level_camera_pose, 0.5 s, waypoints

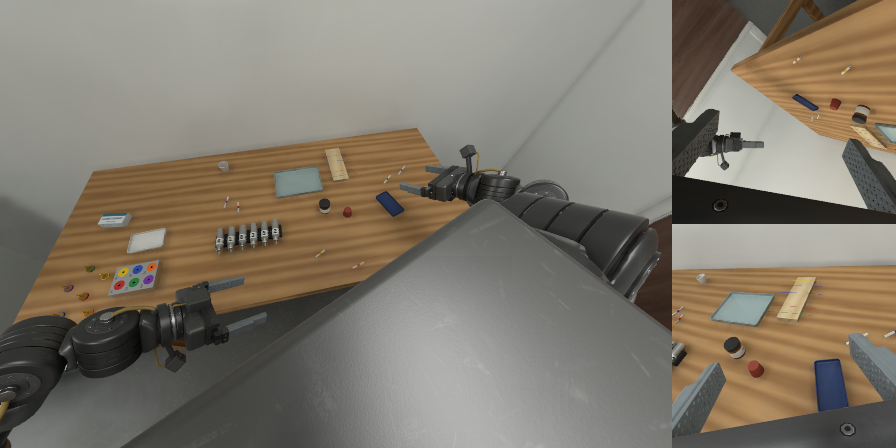R 240 481 474, -59 46 67, 77 4 64, 110. L -187 489 126, 73 53 43, -63 29 72, 110. Base. Camera 738, 0 84 54, 100 0 0
R560620369441546567577504564110 L453622281573553543437529572110 B500500500

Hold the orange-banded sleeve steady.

R561620369441546567576504564110 L453622282573553543437529572110 B517498372
